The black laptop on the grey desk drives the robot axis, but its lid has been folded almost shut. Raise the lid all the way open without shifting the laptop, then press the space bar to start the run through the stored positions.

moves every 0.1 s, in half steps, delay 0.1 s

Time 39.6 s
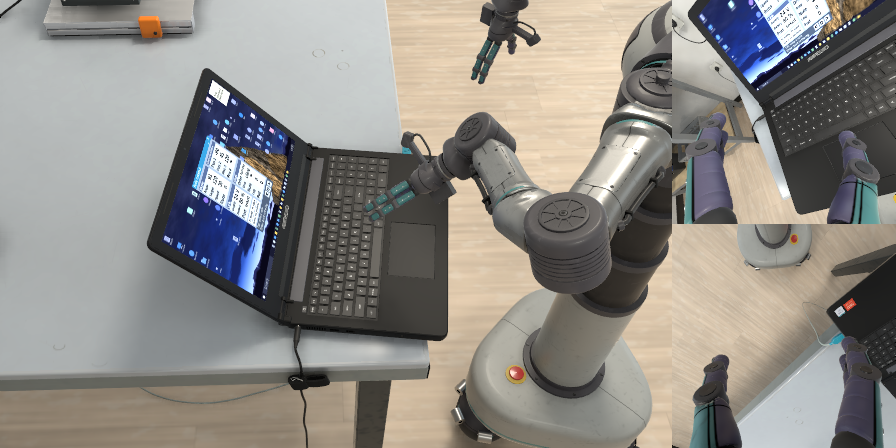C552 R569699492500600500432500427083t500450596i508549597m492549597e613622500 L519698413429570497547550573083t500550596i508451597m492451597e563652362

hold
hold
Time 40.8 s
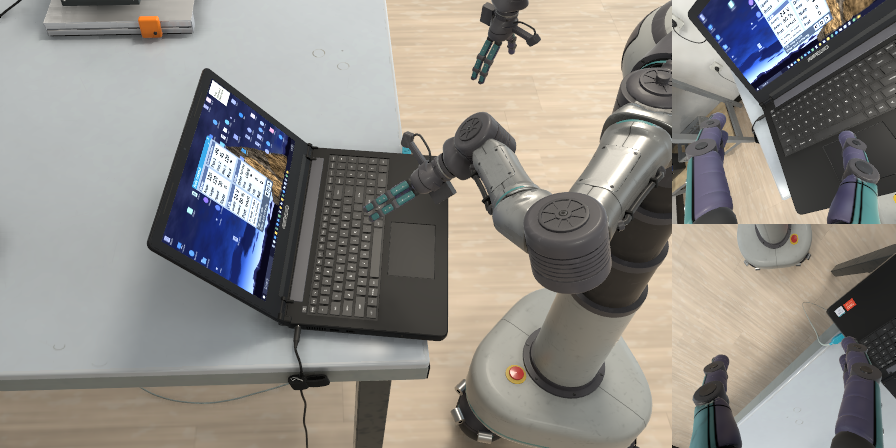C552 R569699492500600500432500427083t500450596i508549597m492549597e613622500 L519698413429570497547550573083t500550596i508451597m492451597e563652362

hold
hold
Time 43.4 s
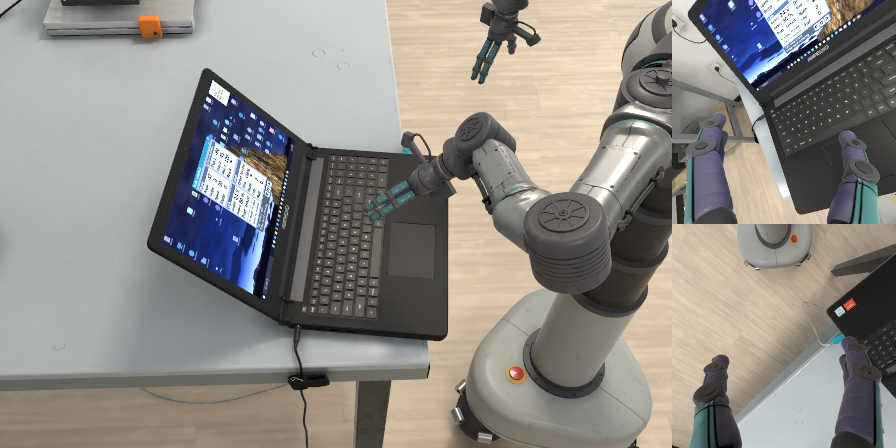C552 R569699492500600500432500427083t500450596i508549597m492549597e613622500 L519698413429570497547550573083t500550596i508451597m492451597e563652362

hold
hold
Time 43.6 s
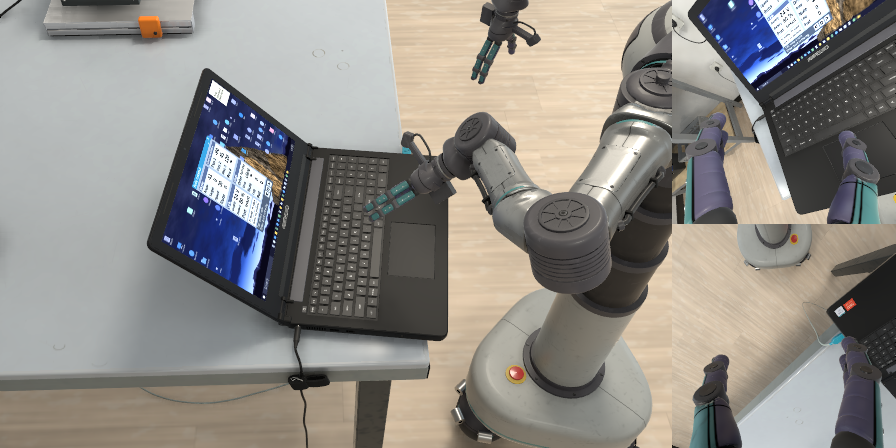C552 R569699492500600500432500427083t500450596i508549597m492549597e613622500 L519698413429570497547550573083t500550596i508451597m492451597e563652362

hold
hold
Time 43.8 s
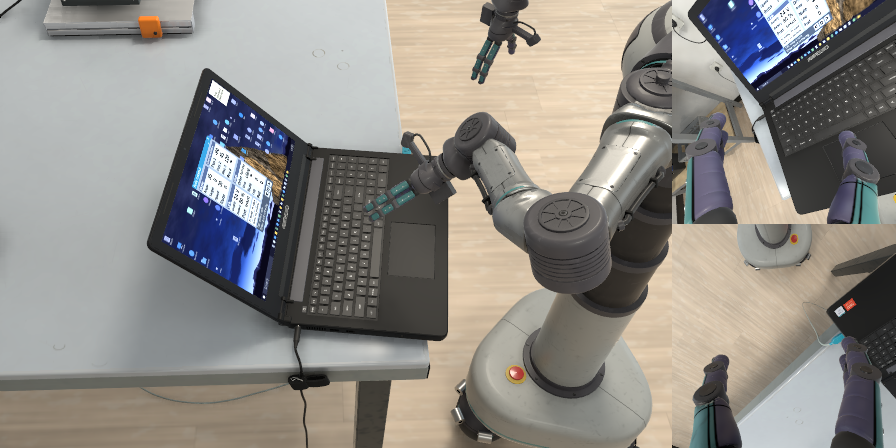C552 R569699492500600500432500427083t500450596i508549597m492549597e613622500 L519698413429570497547550573083t500550596i508451597m492451597e563652362

hold
hold
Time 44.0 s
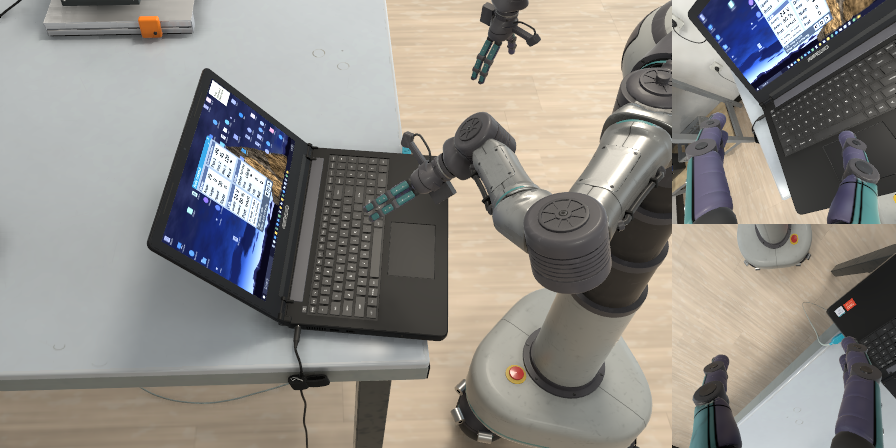C552 R569699492500600500432500427083t500450596i508549597m492549597e613622500 L519698413429570497547550573083t500550596i508451597m492451597e563652362

hold
hold
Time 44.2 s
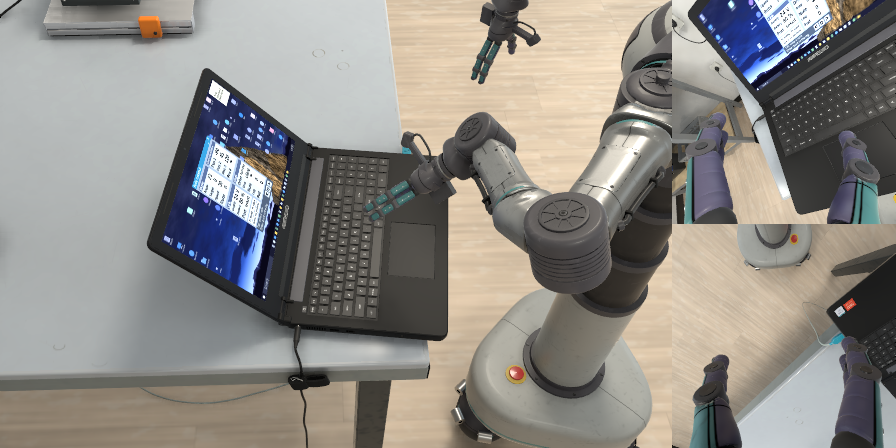C552 R569699492500600500432500427083t500450596i508549597m492549597e613622500 L519698413429570497547550573083t500550596i508451597m492451597e563652362

hold
hold
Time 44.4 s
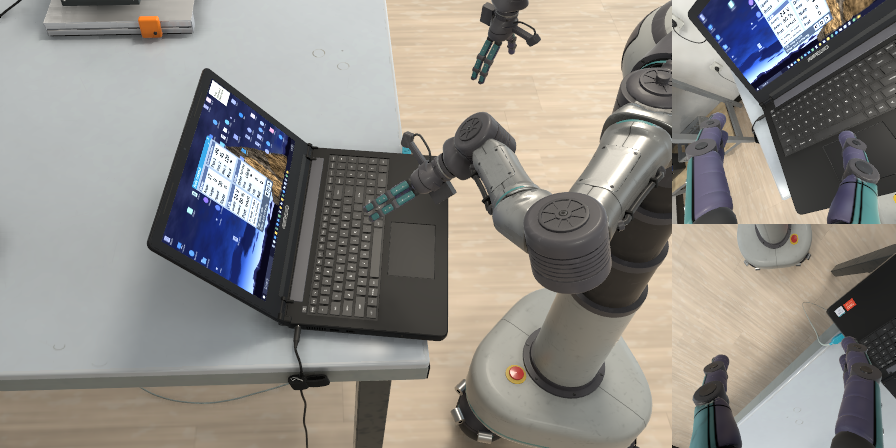C552 R569699492500600500432500427083t500450596i508549597m492549597e613622500 L519698413429570497547550573083t500550596i508451597m492451597e563652362

hold
hold
